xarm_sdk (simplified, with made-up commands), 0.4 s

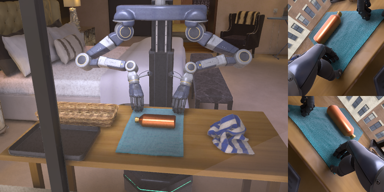R 309 -85 17, 2 1 -100, 92 38 2, 31, tips 15 24 124, 21 70 126, 4 70 125, -13 70 122, -28 72 109. L 307 128 17, 2 -1 -100, -93 37 -2, 31, tips 15 -24 124, 21 -69 125, 4 -70 126, -12 -71 122, -28 -73 110. Base. Camera 1648 150 617, -92 -14 -36, -15 99 -1
right.set_servo_cartesian([309.4, -85.0, 17.4, 178.7, 0.1, 112.4])
right.set_gripper_position(270)
right.move_thumb(15.0, 24.1, 124.4)
right.move_index(20.8, 69.6, 125.5)
right.move_middle(4.1, 69.6, 125.4)
right.move_ring(-12.6, 70.4, 121.6)
right.move_little(-27.8, 72.4, 109.3)
left.set_servo_cartesian([307.1, 128.3, 17.2, -179.0, -0.1, -111.7])
left.set_gripper_position(271)
left.move_thumb(14.9, -23.9, 123.9)
left.move_index(20.9, -69.4, 125.1)
left.move_middle(3.9, -69.7, 125.7)
left.move_ring(-12.4, -70.6, 121.7)
left.move_little(-27.7, -72.6, 109.6)
base.move(0.0, 0.0, 0.0)

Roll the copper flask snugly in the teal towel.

right.set_servo_cartesian([308.8, -85.0, 13.6, 178.7, 0.1, 112.3])
right.set_gripper_position(274)
right.move_thumb(15.1, 23.9, 124.5)
right.move_index(20.8, 70.1, 124.8)
right.move_middle(4.2, 69.8, 125.5)
right.move_little(-27.5, 72.8, 109.3)
left.set_servo_cartesian([306.8, 128.8, 12.5, -179.1, -0.1, -111.7])
left.set_gripper_position(272)
left.move_thumb(15.0, -23.9, 124.9)
left.move_index(20.9, -70.4, 126.1)
left.move_middle(3.2, -70.0, 125.2)
left.move_ring(-12.4, -70.7, 121.7)
left.move_little(-27.6, -72.5, 109.5)
